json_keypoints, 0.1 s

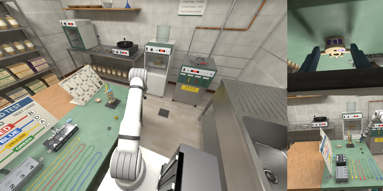R 358 -591 34, 58 -1 -81, 1 100 0, 61. Base. Head -68 43. Camera -45 73 777, 28 -68 -68, -93 -38 0
{"arm": {"points": [288.0, -589.9, 131.8, 357.4, -631.7, 34.4, 358.5, -550.4, 34.2]}, "base": [0.0, 0.0, 0.000], "head": [-1.183, 0.743]}

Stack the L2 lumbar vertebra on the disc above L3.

{"arm": {"points": [295.9, -590.3, 117.5, 365.7, -631.6, 20.1, 366.3, -550.2, 20.0]}, "base": [0.1, 0.0, 0.000]}
